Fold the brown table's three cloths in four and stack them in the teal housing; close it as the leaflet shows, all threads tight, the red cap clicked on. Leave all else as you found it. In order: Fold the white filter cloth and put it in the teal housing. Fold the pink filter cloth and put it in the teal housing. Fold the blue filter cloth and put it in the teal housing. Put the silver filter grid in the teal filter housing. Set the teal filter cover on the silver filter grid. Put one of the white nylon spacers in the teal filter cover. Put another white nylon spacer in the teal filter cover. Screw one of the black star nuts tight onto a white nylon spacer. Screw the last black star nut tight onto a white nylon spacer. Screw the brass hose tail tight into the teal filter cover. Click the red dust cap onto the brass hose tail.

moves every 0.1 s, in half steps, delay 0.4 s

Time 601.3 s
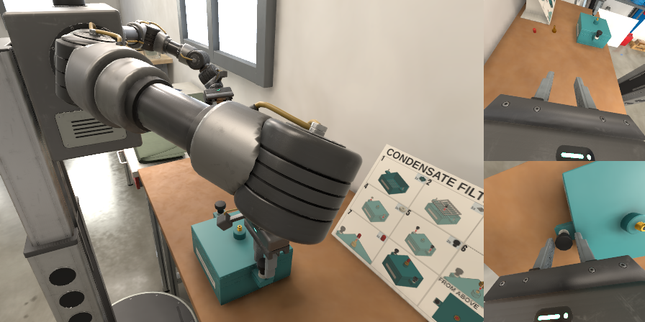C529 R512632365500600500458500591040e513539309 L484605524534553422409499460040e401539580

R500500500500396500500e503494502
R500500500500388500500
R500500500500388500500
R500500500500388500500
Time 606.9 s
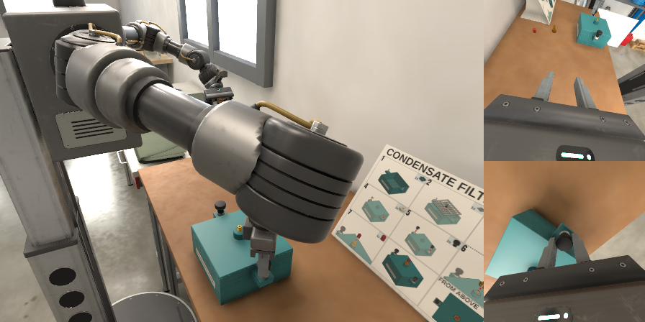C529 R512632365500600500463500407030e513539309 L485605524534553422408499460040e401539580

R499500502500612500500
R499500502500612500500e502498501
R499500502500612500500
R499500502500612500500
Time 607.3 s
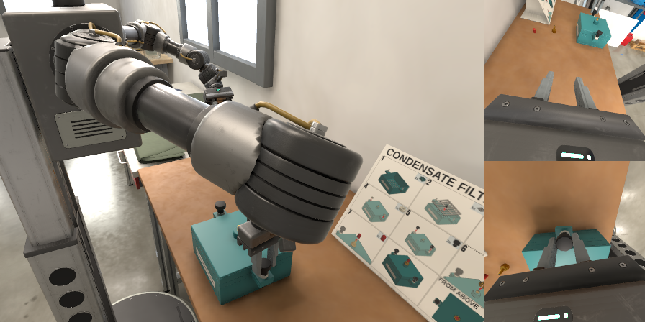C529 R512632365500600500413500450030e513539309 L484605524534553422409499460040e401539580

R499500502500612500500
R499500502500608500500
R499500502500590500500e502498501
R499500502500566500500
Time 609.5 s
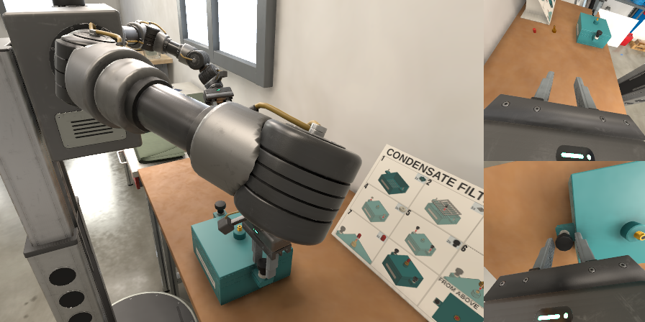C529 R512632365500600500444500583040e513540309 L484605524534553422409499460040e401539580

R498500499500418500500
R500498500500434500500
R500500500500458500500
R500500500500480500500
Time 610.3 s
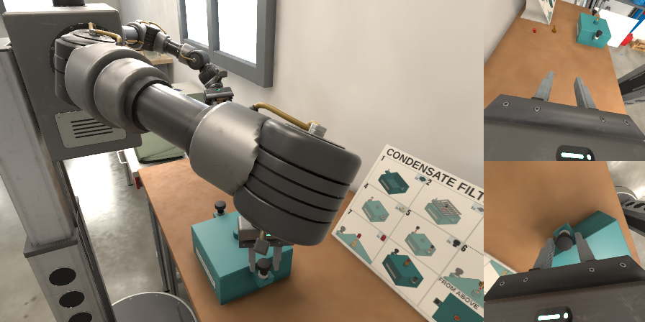C529 R512632365500600500400500491040e513540309 L484605524534553422409499460040e401539580

hold
hold
hold
hold
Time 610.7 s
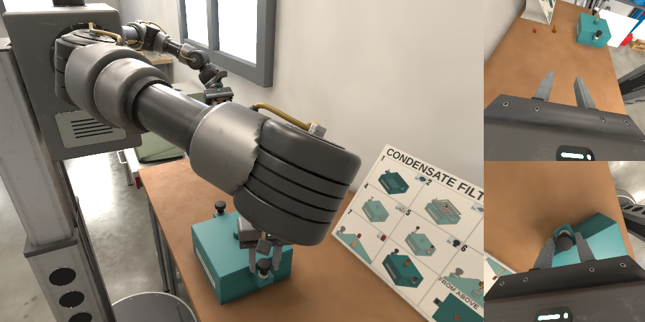C529 R512632365500600500401500488033e513540309 L484605524534553422409499460040e401539580

R500500500500506500500
R500500500500512500500
R500500500500518500500
R500500500500518500500
R500500500500520500500
R500500500500520500500
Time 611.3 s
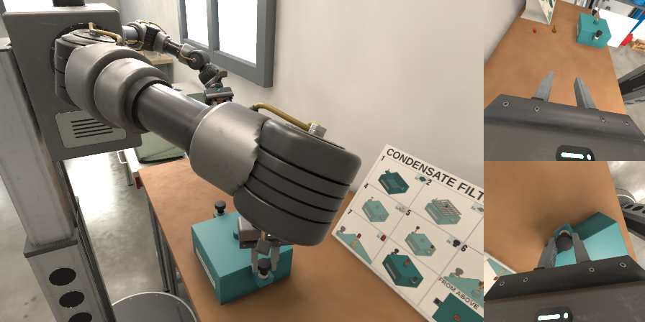C529 R512632365500600500400500490030e513540309 L484605524534553422409499460040e401539580

R500500500500518500500
R500500500500518500500
R500500500500520500500
R500500500500518500500
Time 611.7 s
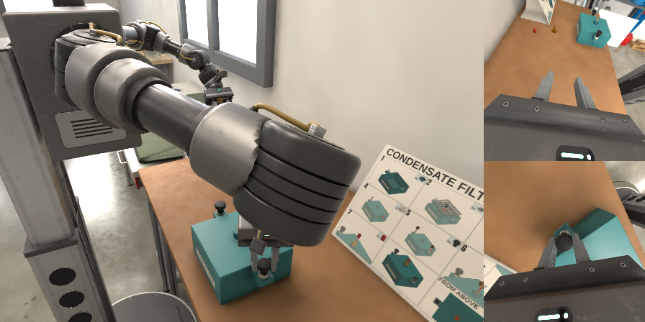C529 R512632365500600500400500504030e513540309 L484605524534553422409499460040e401539580

R500500500500512500500
hold
R500500500500504500500
hold
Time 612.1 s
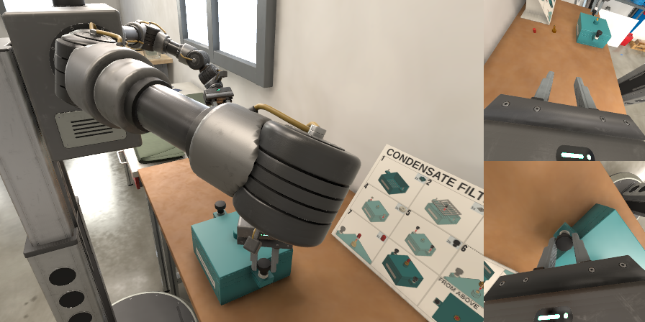C529 R512632365500600500401500514030e513540309 L484605524534553422409499460040e401539580

hold
R500500500500508500500
R500500500500514500500e503492502
R500500500500516500500
R500500500500516500500
R500500500500518500500
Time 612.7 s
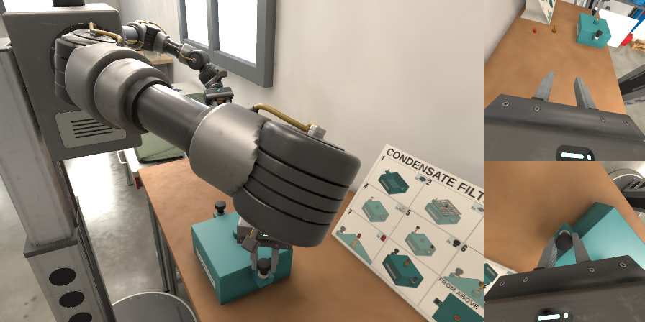C529 R512632365500600500401500517030e513540309 L484605524534553422409499460040e401539580

R500500500500518500500
hold
hold
hold
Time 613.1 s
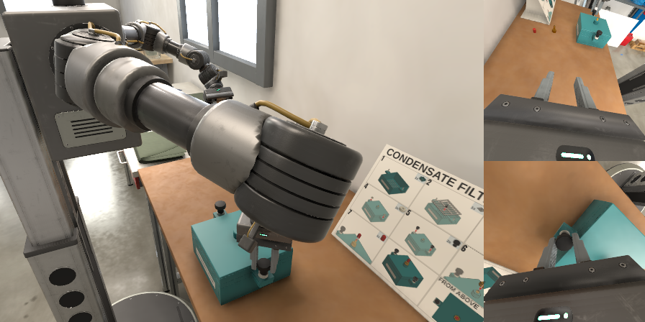C529 R512632365500600500403500525030e513539309 L484605524534553422409499460040e401539580

R500500500500504500514
hold
hold
hold
hold
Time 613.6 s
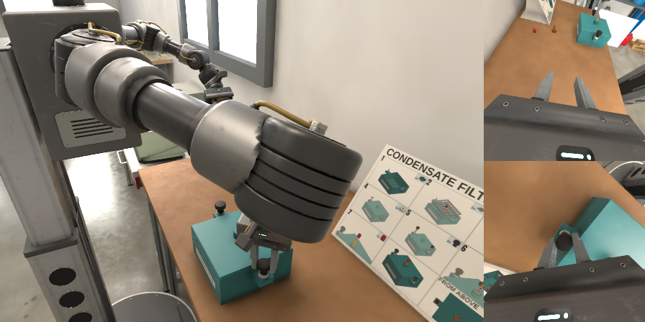C529 R512632365500600500405500531030e513539309 L484605524534553422409499460040e401539580

hold
hold
hold
R500478500
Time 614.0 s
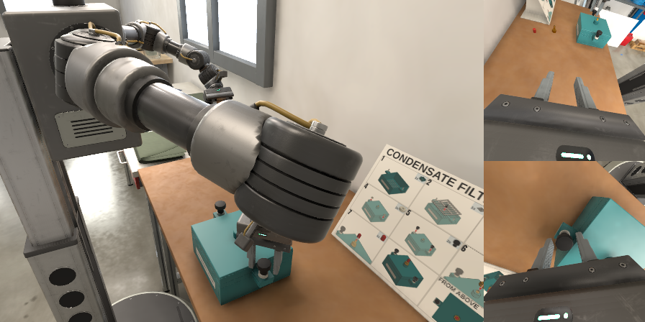C529 R512632365500600500405500533044e513539309 L484605524534553422409499460040e401539580

R501460503500498500500
R506458509500486500500
R507474514500474500500e514478514
R511486519500464500500e519482522
R513494520499460502500e521486526
R516498523500458500500
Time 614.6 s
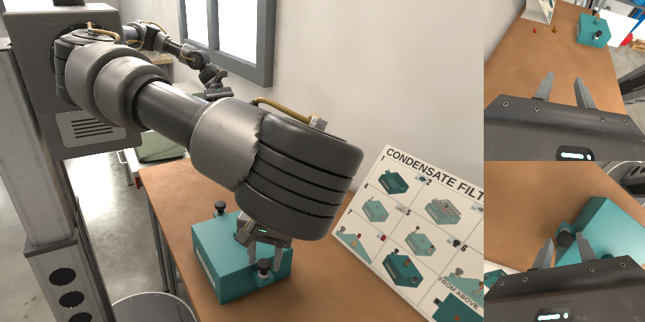C529 R512629365500600500405500532044e513537309 L485605524534553422409499460040e401539580

R515500522500460500500
R513500523500460500500e521490530
R513500523500460500500e521486530
R516498523500458500500e518486527
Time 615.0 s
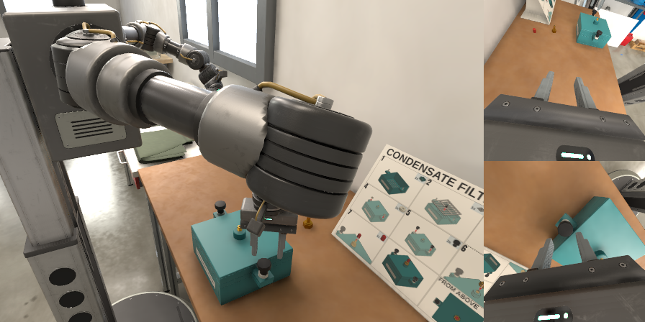C529 R514625368500600500401500511044e516534312 L484605524534553422409499460040e401539580

R515498522500458500500
R515500522500460500500
R515500522500460500500
R513500523500460500500
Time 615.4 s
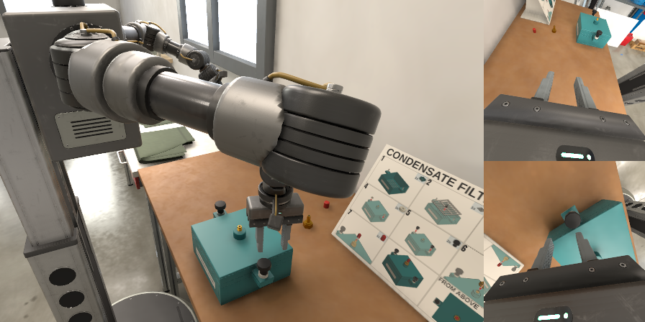C529 R517625373500600500402500483044e520532318 L484605524534553422408499460040e401539580

R513500523500460500500
R513500523500460500500
R515498522501458498500
R515498522501458498500
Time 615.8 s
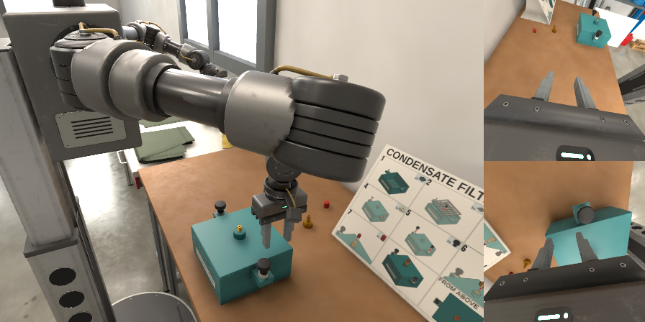C529 R520625377500600500410500456044e523531322 L484605524534553422409499460040e401539580

R513500523500460500500
R513502523500460500500
R514502526500460500500
R514502526500460500500
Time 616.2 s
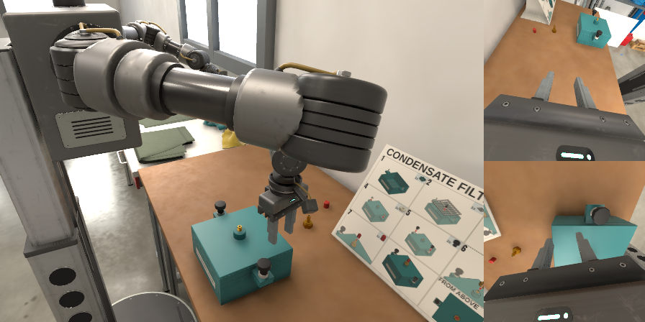C529 R523625382500600500427500432044e525532327 L484605524534553422409499460040e401539580

R514502526500460500500e512496529
R515504524500460500500e511494524
R515502524500460500500e510494528
R513502523500460500500e510496525
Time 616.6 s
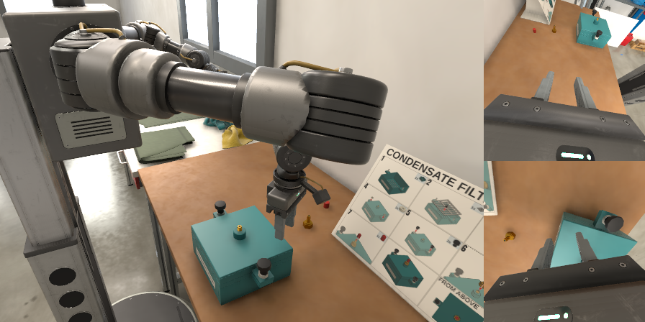C529 R525625387500600500449500414044e528532332 L484605524534553422409499460040e401539580

R514502526501460498500
R514504526501460498500
R516500527500458500500
R515502524500460500500
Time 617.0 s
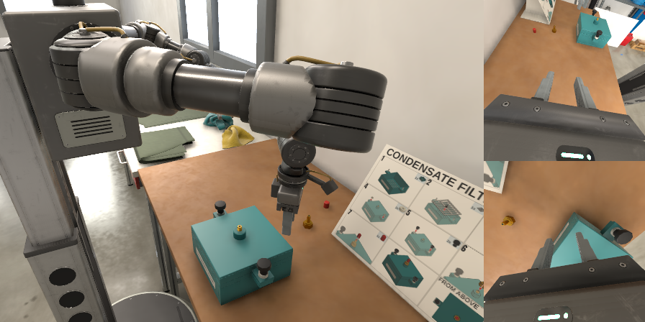C529 R528626392500600499474499403044e530531337 L484605524534553422409499460040e401538580

R515504524500460500500
R513504523500460500500
R512504525500458500500
R514502526500460500500
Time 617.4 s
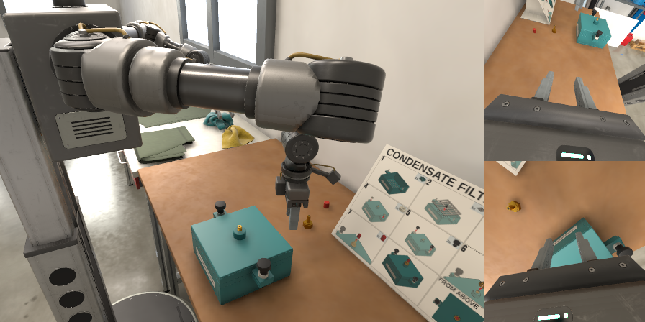C529 R531626397500600500503500400044e532531343 L484605524534553422409499460040e401539580

R514502526502460501500
R515504524502460501500
R515506522500460500500
R513508523501460498500e506496530
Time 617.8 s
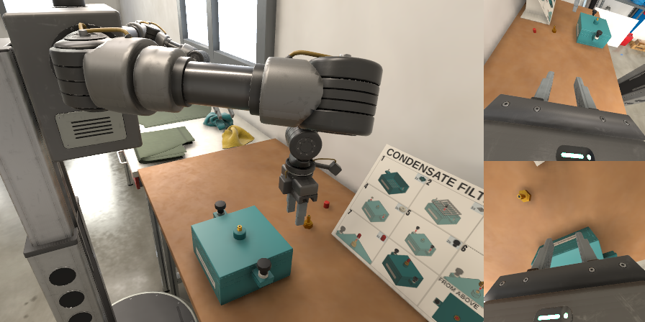C529 R534627402500600499531500405044e533531348 L484605524534553422409499460040e401539580

R513508523501458498500e504496527
R512506522500458500500e503506524
R513506520500460500500
R513510520500460500500
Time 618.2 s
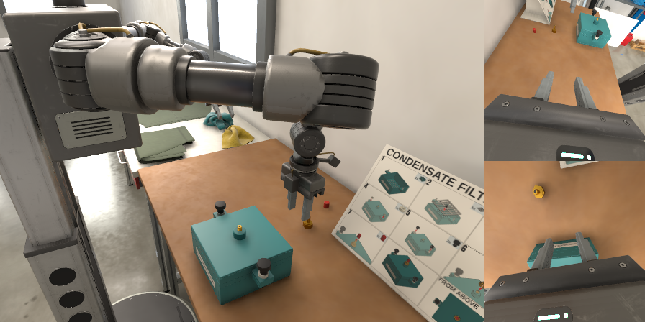C529 R537628407499600500556500417044e534531353 L484605524534553422409499460040e401539580

R515508522500460500500
R515508522500460500500
R512508522500460500500
R513508520501460498500
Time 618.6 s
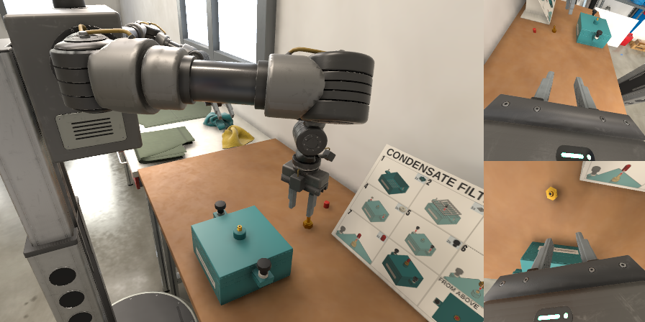C529 R539629411500600500577500436044e535532358 L484605524534553422409499460040e401539580

R515508522500460500500
R515508522500460500500
R513508523502460501500
R513508520500460500500
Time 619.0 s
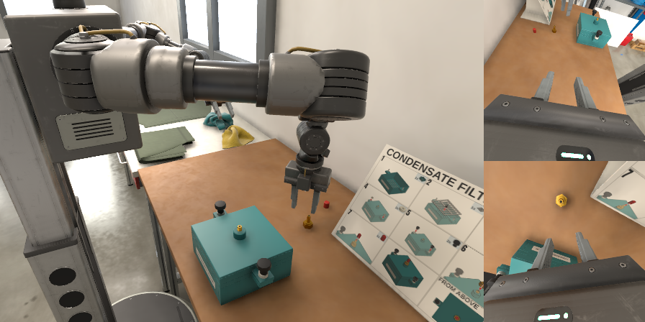C529 R542631416500600499592500461044e535532364 L484605524534553422409499460040e401539580

R513508520500460500500
R511510519501460498500
R511516519501462498500
R511534519500474500500
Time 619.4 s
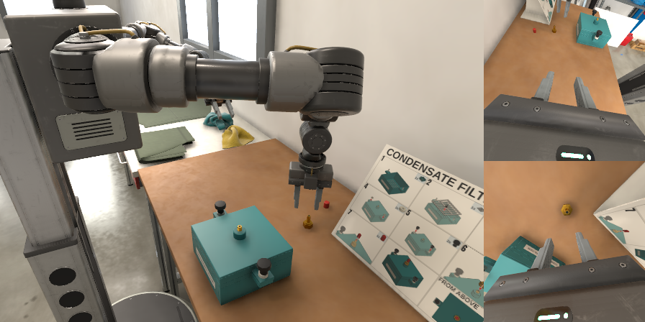C529 R545633420500600500599500488044e535532369 L484605524534553422409499460040e401539580

R513550520500486500500
R511552519e492530533
R508542513
R506524506
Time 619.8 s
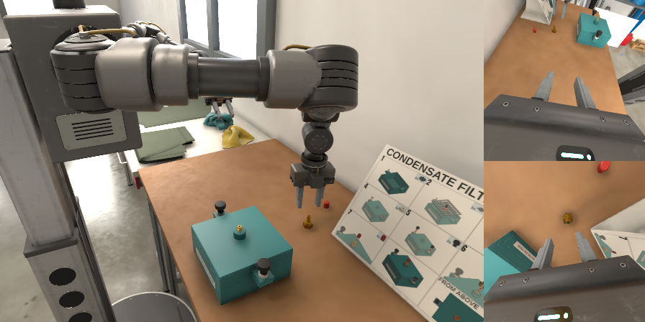C529 R547635424500600500599500515044e535532374 L484605524534553422409499460040e401539580

hold
hold
hold
hold
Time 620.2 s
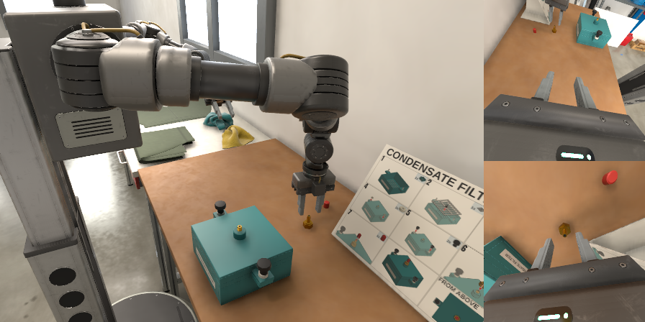C529 R550644428500600500598500521044e534538381 L485605524534553422409499460040e401539580

R500504500
R500512500500500500496
R498520499
R498524499500500500494
R500526500
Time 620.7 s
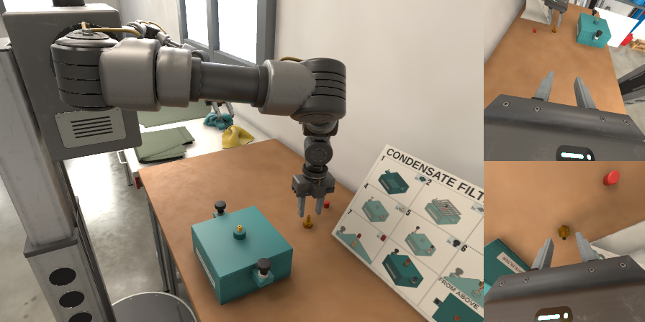C529 R550646428500600500598500521044e534539382 L484605524534553422409499460040e401539580

R500528500500500500497
R500528500
R500526500
R500520500
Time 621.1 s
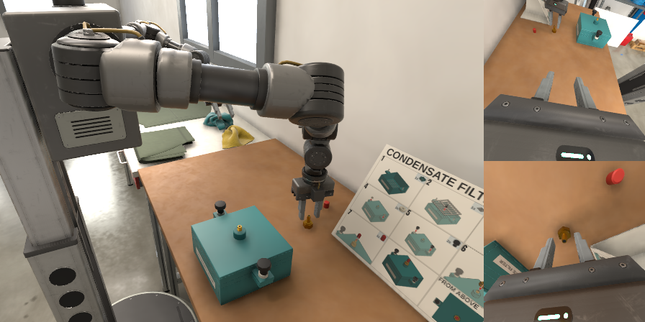C529 R550649428500600500598500521038e533542382 L484605524534553422409499460040e401539580

R498514499
R500506500
hold
hold
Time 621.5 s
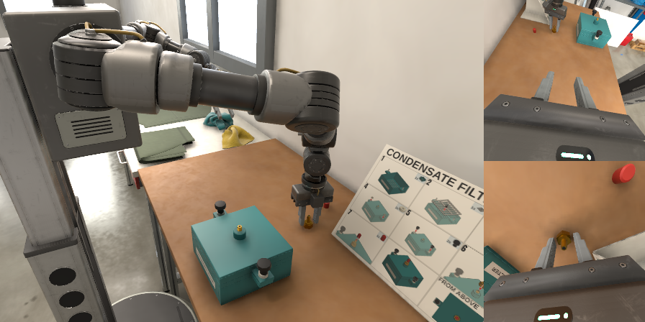C529 R550654428500600500598500521035e532546384 L484605524534553422409499460040e401539580

R500500500502500501465
hold
hold
hold
hold
